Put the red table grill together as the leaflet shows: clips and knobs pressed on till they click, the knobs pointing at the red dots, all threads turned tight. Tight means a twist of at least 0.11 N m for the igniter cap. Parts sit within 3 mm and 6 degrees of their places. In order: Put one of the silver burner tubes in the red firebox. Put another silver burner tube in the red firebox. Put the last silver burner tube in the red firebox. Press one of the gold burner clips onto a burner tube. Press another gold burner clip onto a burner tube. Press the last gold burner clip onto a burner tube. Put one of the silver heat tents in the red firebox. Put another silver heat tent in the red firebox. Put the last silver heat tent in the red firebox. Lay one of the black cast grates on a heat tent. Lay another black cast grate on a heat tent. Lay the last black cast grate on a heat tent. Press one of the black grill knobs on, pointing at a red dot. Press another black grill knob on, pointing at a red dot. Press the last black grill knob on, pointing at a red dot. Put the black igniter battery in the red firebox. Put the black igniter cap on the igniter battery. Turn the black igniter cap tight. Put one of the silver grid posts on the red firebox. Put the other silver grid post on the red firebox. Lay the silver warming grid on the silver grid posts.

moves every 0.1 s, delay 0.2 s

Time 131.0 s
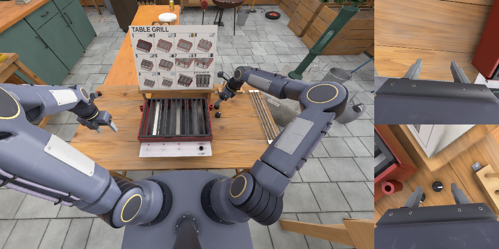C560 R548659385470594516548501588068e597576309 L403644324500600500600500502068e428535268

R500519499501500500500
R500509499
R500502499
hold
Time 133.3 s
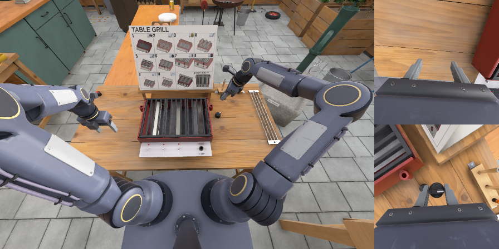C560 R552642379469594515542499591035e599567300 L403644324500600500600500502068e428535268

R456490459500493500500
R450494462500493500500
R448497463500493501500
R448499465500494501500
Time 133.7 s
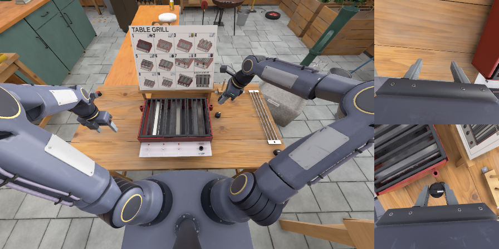C560 R541633361468594512533499594035e598556289 L403644324500600500600500502068e428535268

R447499465500494500500e485495508
R447499465499493500500
R447499466499493501500
R448499467500493501500
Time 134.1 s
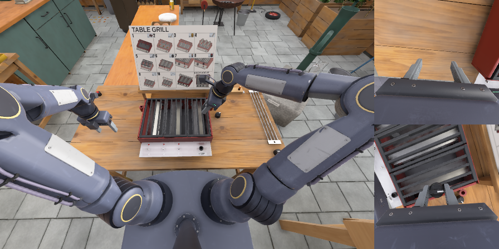C560 R518632346467594509524499597035e591552289 L403644324500600500600500502068e428535268

R448499466500494500500
R447499465500494500500
R447500465500493500500
R447502465500493501500
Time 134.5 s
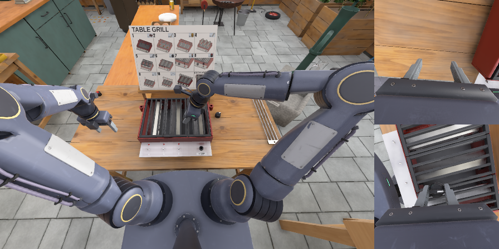C560 R495632332466594505514500599035e581550296 L403644324500600500600500502068e428535268

R448504467500494501500e460504519
R448507466500494501500
R452511469500495501500
R458517472500496500500
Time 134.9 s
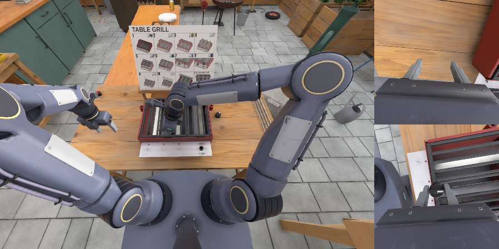C560 R472633317466594501504500600035e564550304 L403644324500600500600500502068e428535268

R469521480
R482524487501499501500
R493519493
R499509498
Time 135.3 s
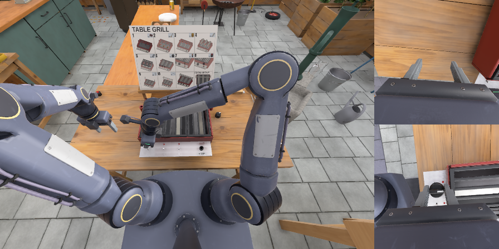C560 R453640305467594499498500600035e545553308 L404644324500600500600500502068e428535268

R501501500
hold
hold
hold
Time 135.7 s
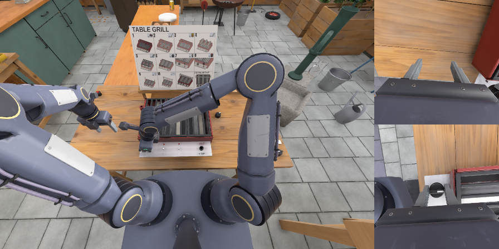C560 R451646304466594500498499600035e540554309 L404644324500600500600500502068e428535268

hold
R502499500
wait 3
R501507499
R502514499
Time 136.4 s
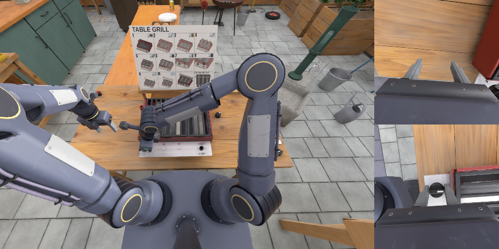C560 R451645304466594500498499600035e541554309 L403644324500600500600500502068e428535268

R501515499
R501511500
R501508499
R501507499
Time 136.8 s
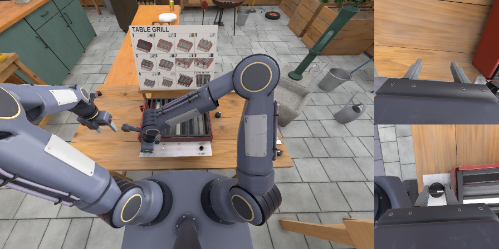C560 R451650304466594500498499600035e539555310 L403644324500600500600500502068e428535268

R501507499
R501506499
hold
hold
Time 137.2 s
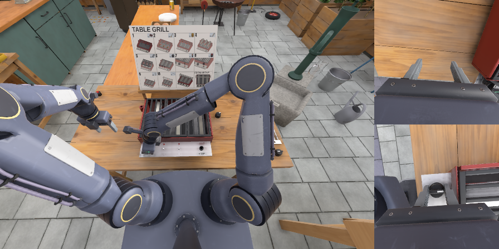C560 R451654304466594500498499600035e537556310 L404644324500600500600500502068e428535268

R501504499
R501506499
R501507499e499506505
Re498506505
R501507499
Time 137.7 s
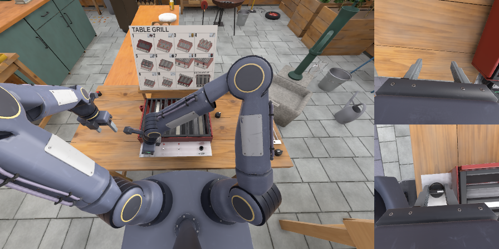C560 R451654304465594500498499600035e537556311 L403644324500600500600500502068e428535269

R501506499
R501503499
R501500499
R501498499
R501497499
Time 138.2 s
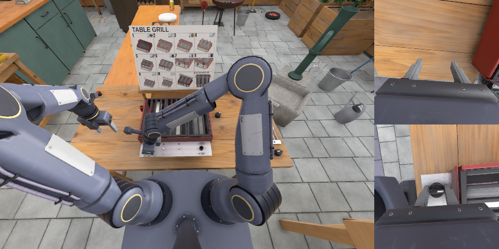C560 R451655304465594500498499600035e537557312 L403644324500600500600500502068e428535269

hold
hold
R501497499500500500510
R501497499500500500509
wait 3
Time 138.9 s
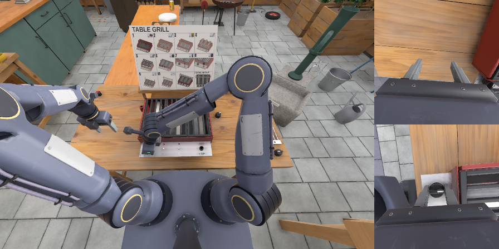C560 R451655304466594500498499600035e537557311 L404644324500600500600500502068e428535268

hold
R501493499
R501479499
R507467503
